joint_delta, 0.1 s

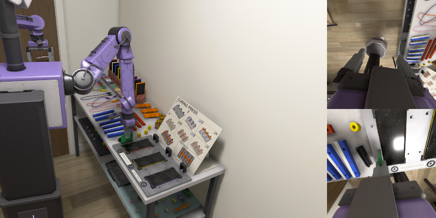R joints 141 36 -52 136 118 -16 -92, 158 -471 57, 0 0 -100, -98 -22 0, 4. L joints 142 -13 37 68 12 -90 67, 516 -46 373, 0 0 -100, 0 -100 0, 94. Torso joints 831. Base. Camera -1060 -197 923, 82 -32 -48, -32 -94 9

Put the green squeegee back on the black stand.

R523495490507474514513496 L501501500501500501500500 B500500500
